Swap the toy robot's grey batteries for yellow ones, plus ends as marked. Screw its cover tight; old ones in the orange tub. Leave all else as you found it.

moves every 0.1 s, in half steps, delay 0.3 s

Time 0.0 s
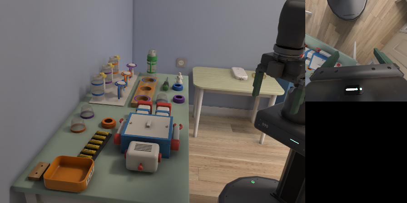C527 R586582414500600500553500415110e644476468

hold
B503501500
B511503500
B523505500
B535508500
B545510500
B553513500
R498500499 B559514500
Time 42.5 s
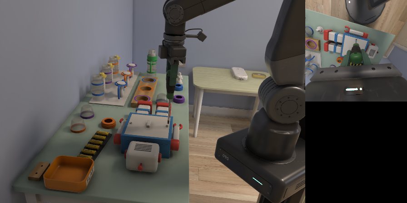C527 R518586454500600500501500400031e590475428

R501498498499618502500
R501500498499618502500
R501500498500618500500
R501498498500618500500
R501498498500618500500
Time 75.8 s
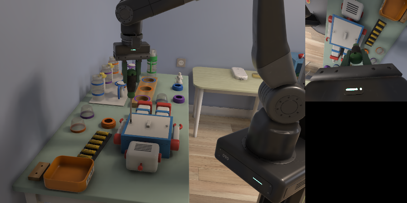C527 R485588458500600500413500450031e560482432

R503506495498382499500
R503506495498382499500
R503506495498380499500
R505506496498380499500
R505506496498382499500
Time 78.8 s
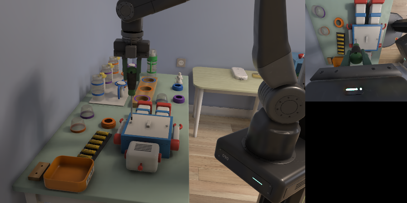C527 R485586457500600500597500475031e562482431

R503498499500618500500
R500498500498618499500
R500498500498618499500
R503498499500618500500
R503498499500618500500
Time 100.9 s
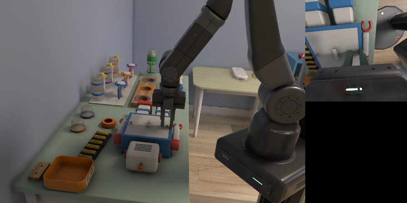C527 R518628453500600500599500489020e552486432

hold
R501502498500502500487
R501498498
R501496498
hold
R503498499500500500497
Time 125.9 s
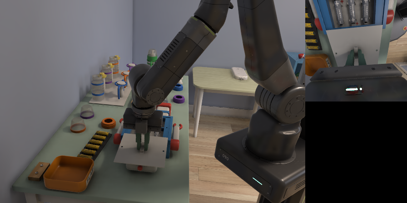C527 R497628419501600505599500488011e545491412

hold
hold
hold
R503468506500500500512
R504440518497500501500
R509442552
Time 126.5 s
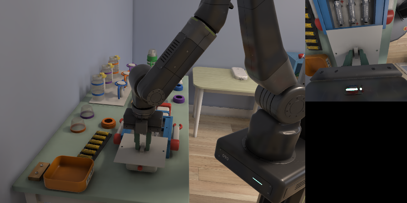C527 R497629420500600505599500488021e545491412

R513464583496500500500
R512476599
R512478599497500501500
R512482585497500501500
R511484569
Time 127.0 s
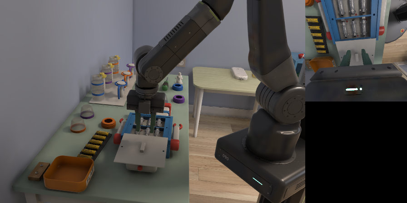C527 R499617435500600502599500488033e554485423

R506490539500500500500
R502496514
R502500501500500500500
hold
hold
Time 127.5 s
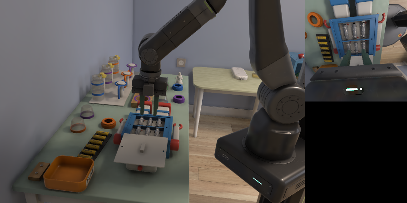C527 R500614450500600500599500488033e556484430

hold
hold
R501498498
hold
hold
R501500498
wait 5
R510496494500500500488
R519498490
R529524484
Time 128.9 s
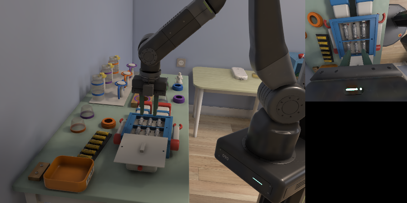C527 R500614450500600500599500488033e556484430

R535552480
R532558483
R522546489
R512526495
hold
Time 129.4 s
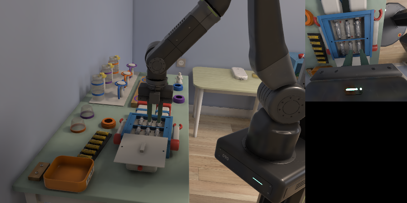C527 R507622446500600500599500488021e553485428

R503498499
hold
hold
hold
hold
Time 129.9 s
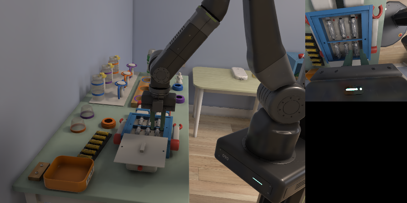C527 R508626445500600500599500488021e551486428

hold
R502516501500498500500
R502530501
R500534500
R501530498
R503518499
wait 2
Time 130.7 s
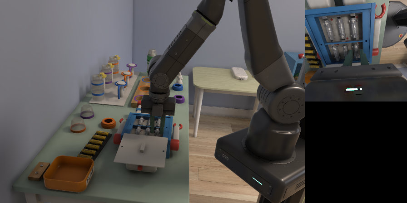C527 R508632446500600500599500489021e544490428

hold
R501498498500500500479
hold
hold
hold
hold
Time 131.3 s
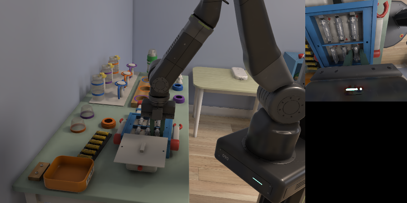C527 R508633446500600500599500489021e543490428

hold
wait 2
R503476499
R501452498500502500500
R487438491500510500500
R466442478500524500500
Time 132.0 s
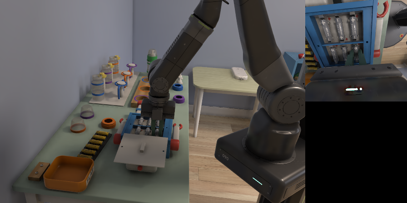C527 R508632445500600500599500489013e545490428

R433464456500546500500
R406488438500566500500
R393502428500576500500
R390502429500578500500
R390500429499578502500
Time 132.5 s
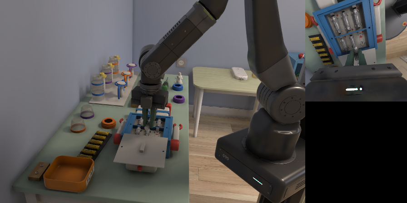C527 R495621437500600500591500458013e549488424

R390502429499578502500
R392502430499578502500
R394502431499578502500
R396506432499576502500
R404516437500570500500
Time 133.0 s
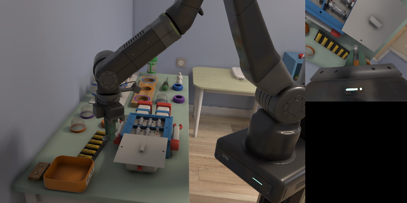C527 R465622418501600500541500409013e532499414

R433540456499550502500
R465556477499528502500
R489540492499512502500
hold
R503498499
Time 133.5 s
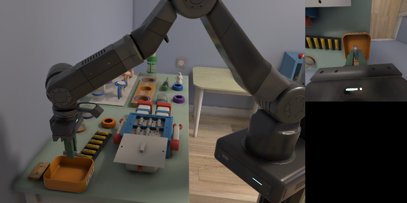C527 R444630405501600500490500401013e518515406

hold
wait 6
R502496501
hold
hold
hold
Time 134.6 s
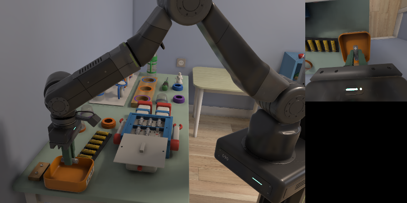C527 R444631404500600500488500401013e517516406

R519516512
R532534521
R532546521
R522548514
R512548506
R504542502
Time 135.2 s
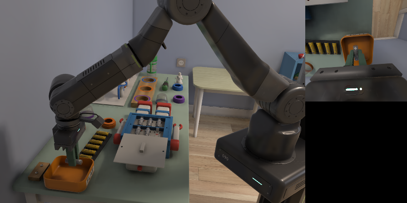C527 R448636407500600500488500401013e517516407

R503524499
hold
hold
hold
R502498501500498500510
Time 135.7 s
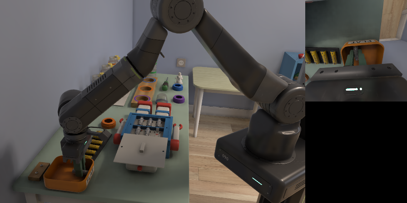C527 R450646409500600500488500401013e514520407

R502498501500498500507
hold
hold
hold
hold
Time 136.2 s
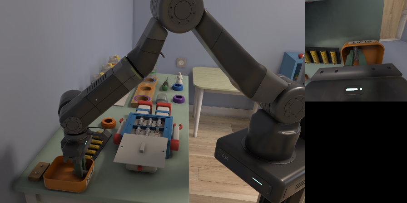C527 R450646409500600500489500401023e514520407

hold
hold
R501470498
R501442503501502503500
R499426524501506503500
R496434550500508500500
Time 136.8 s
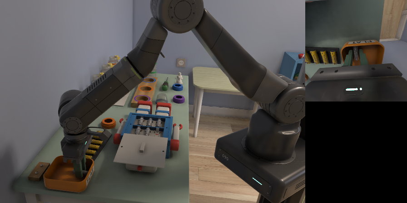C527 R450646409501600500489500401020e514519407

R489464573500512500500
R489500582500514500500
R492528563500512500500
R498538535500506500500
R501528512
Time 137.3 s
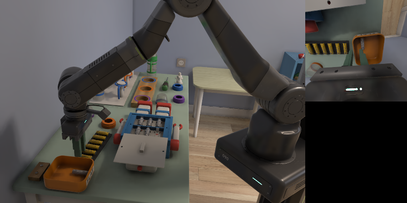C527 R448632420499600500482500402020e518513416

hold
R503500499
hold
hold
hold
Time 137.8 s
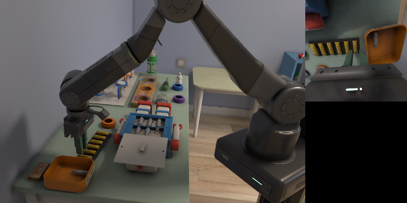C527 R447638427500600500478500402020e514517418

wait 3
R506514501
R511530501
R512536499
R510530498500500500500
R507518499
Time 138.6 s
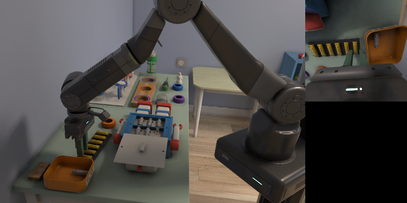C527 R448642427500600500478500402020e513518418

hold
hold
R503496499500500500480
hold
hold
hold
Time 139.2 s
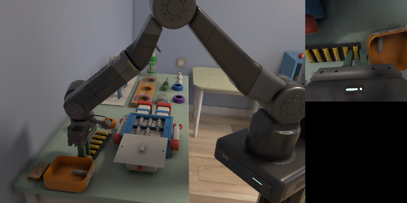C527 R449646427500600500478500402020e512520417

hold
hold
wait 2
R500470500
R502438501500502500500
R512408502500508500500
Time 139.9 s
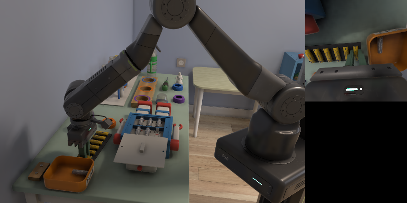C527 R449646427500600500478500402013e512520417

R530400507500518500500
R559414517500540500500
R587440527500560500500
R605466532500572500500
R610484531500576500500
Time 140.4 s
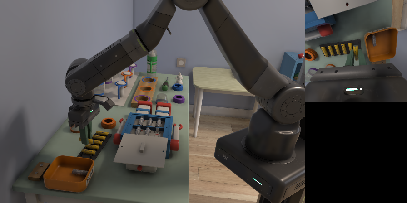C527 R455626429500600500463500407013e524506419

R612494531501578498500
R611494533501578498500
R613494534500578500500
R611494533500576500500
R604500530500570500500
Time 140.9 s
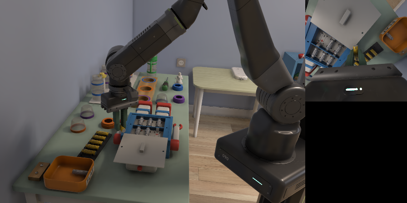C527 R483621438500600500412500452013e542492424

R588510526501562498500
R559528517501542498500
R529540509500520500500
R511530501500508500500
hold
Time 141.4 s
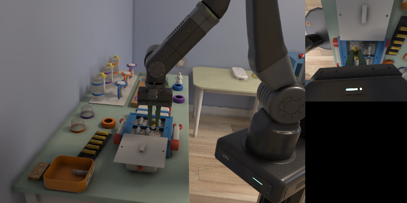C527 R507623445500600500400500508013e552486428

hold
hold
hold
hold
R500500500
hold
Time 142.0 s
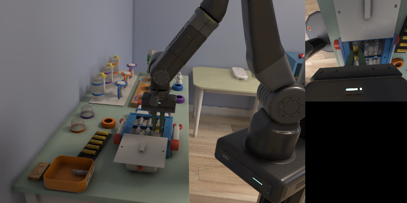C527 R509627445500600500401500512013e549487428

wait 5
R501512498
R499526497
R499532497
R501528498
R504516497
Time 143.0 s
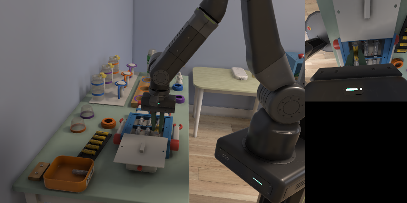C527 R508629445500600500401500512013e546489428

hold
R501506498
hold
R501506498500500500510
R501502498500500500508
R501500498
hold
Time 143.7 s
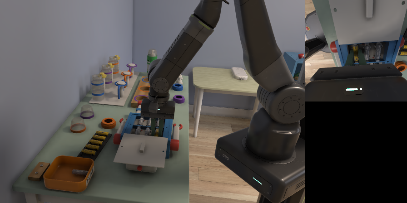C527 R508633445500600500401500512013e543491428

R502496501
hold
hold
hold
hold
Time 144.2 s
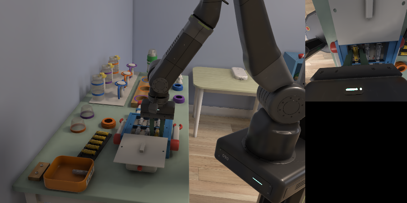C527 R508633445500600500401500512021e543491428

R498468499
R489444499
R460452504
R427480509
R422500511
R440508507
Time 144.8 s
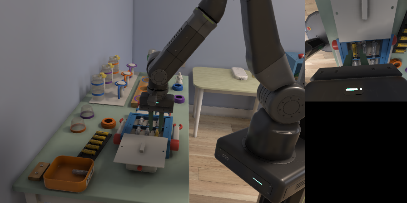C527 R504625445500600500401500512021e549487428

R470506502
hold
hold
hold
hold
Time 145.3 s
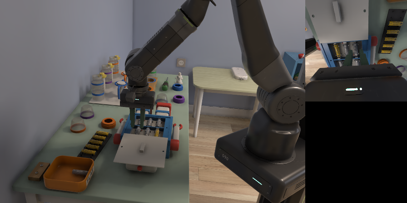C527 R491626447500600500401500512021e542492429

hold
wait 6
R504514500
R504530500
R503534499
R500528500499500502500
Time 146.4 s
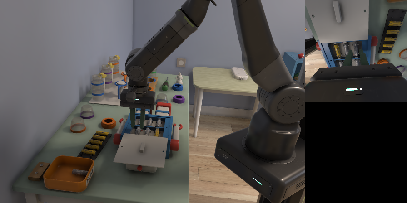C527 R491627447500600500401500512021e541492429

R503516499
hold
hold
hold
R502500501500500500479
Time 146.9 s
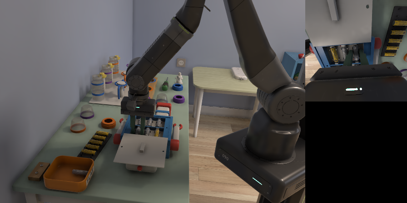C527 R492633447500600500401500512021e536495429

hold
R501498498
hold
hold
hold
hold
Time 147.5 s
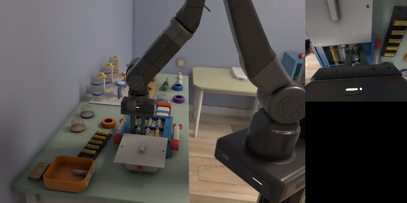C527 R492633447500600500401500512013e536495429

hold
R503478499
R501454498
R493436492500492500500
R481438481500480500500
R454464458500456500500
R430488436500434500500
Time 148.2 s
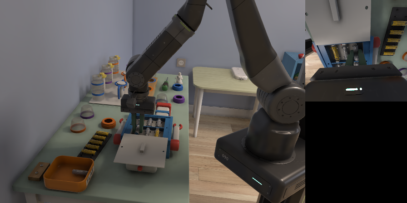C527 R491627447500600500401500511013e542491429

R417500425500422500500
R415502424500420500500
R417502425499420502500
R417502425499420502500
R417500425499420502500
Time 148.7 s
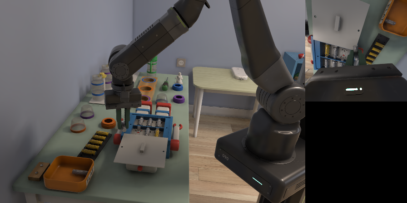C527 R475621433500600500408500460013e536496421

R416502427500422500500
R422510430500424500500
R430522436499432502500
R451542456499452502500
R474554475499474502500
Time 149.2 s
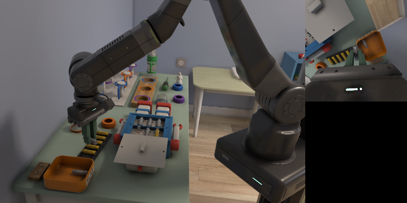C527 R452622413501600500458501409013e524507410

R491538491499488502500
R501512498
R504500502500500500500
hold
hold
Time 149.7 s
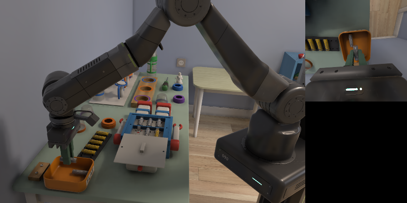C527 R443632405500600500489500401013e516516406

hold
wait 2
R485512512
R470528523
R469542525
R480546517499500502500
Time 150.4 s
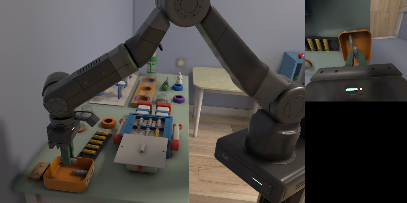C527 R443632405500600500489500401013e515518407

R492546507
R499540502
R503524499
hold
hold
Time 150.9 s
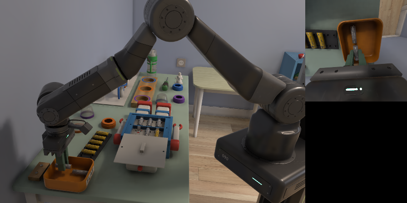C527 R437644410500600499489499401013e508527408

hold
R502498501502500501510
R502498501502500501507
hold
hold
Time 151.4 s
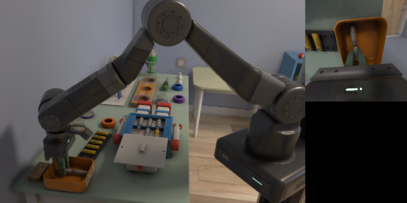C527 R437646410500600500489500401013e508528408

hold
hold
R501470498
R504444502
R511426517500502500500
R520430540500504500500
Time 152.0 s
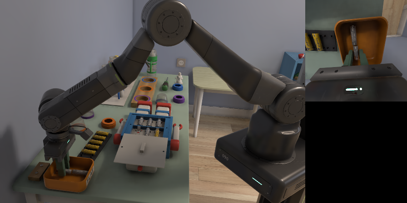C527 R437646410500600500489500401020e509527408

R529456569500508500500
R539488590500512500500
R540508591500512500500
R536516578500510500500
R525528551500506500500
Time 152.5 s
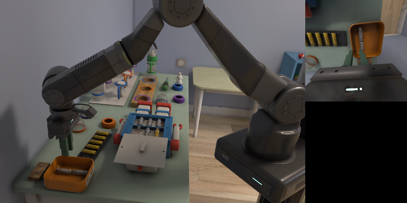C527 R441631421500600500485500401020e515516416

R514538525500504500500
R506528505
R502510501
R503498499
hold
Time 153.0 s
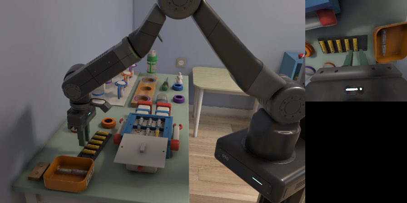C527 R447639435500600500478499402020e514517422

hold
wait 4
R511514497
R518530496501502498500
R518536496
R511530497
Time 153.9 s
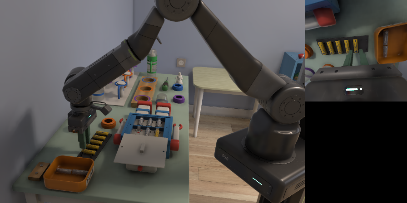C527 R448639435500600500478500402020e514517422

R505516498
hold
hold
hold
hold
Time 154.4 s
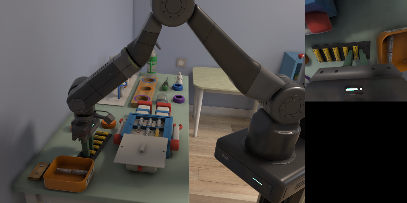C527 R450647434501600500477500403020e512520422

R502498501501500503480
hold
R503498499500500500500
hold
hold
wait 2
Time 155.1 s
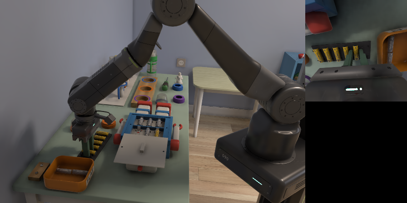C527 R450646435500600500477500403013e512519422

hold
R503466499
R504430500500504500500
R520400506500518500500
R537394510500536500500
R561414518500558500500
R578448523500576500500
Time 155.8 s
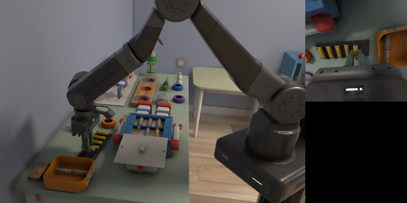C527 R451637435500600500475500403013e518512422

R585476527500584500500
R585488527500586500500
R585494527500586500500
R585494524500584500500
R582498525501580498500
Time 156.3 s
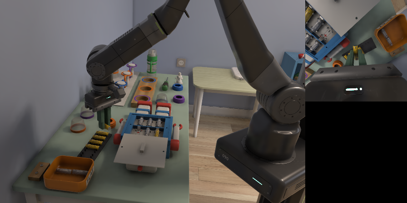C527 R469621440500600500423500436013e534497426

R575504521501574498500
R552524516500554500500
R531540509500530500500
R512532502500512500500
R505512498500504500500
